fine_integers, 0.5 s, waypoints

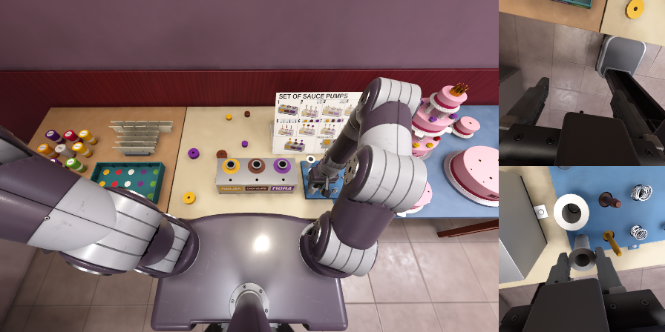R 332 -281 95, 0 0 -100, 0 -100 0, 39. L 140 415 318, 0 0 -100, 1 -100 0, 94. Base. Head 0 62. Camera 6 0 880, 47 0 -88, 0 -100 0
33156,-28061,9490,-31402,-3,77,3941,13985,41474,31759,31377,131,12,9400,0,0,0,-1,10812

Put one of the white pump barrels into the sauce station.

33427,-27184,16735,-31406,-4,60,3600,13994,41474,31758,31376,131,11,9400,0,3,0,5,10812
